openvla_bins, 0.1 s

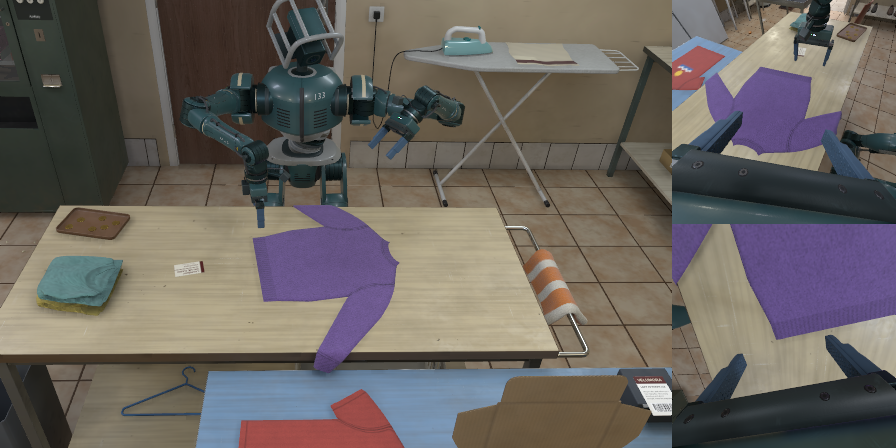R -236 -35 1845, -3 81 59, 22 58 -78, 110. L 138 -228 1841, -67 75 1, -40 -36 84, 110. Base. Camera 2050, 3 -80 -59

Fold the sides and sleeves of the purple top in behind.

128 128 128 128 128 128 255 111 138 136 135 143 126 255 128 128 128
